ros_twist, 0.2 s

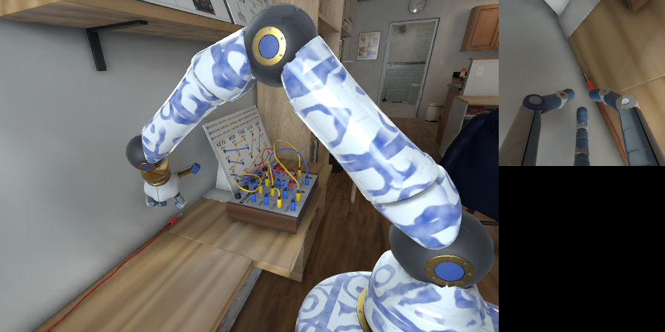R 659 -13 108, 43 -44 -79, -41 68 -60, 27, tips 0 -22 146, 18 11 147, -18 11 146. Base. Camera 120 356 459, 53 -76 -39, -83 -56 -4

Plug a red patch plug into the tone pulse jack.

twist: {linear: {x: 0.021, y: 0.013, z: -0.139}, angular: {x: -0.53, y: 0.05, z: 0.25}}
gripper: {position: 0.027}
thumb: {thumb_x: 0.000, thumb_y: 0.000, thumb_z: 0.000}
index: {index_x: 0.000, index_y: 0.000, index_z: 0.000}
middle: {middle_x: 0.000, middle_y: 0.000, middle_z: 0.000}
cmd_vel: {linear: {x: 0.000, y: 0.000}, angular: {z: 0.00}}
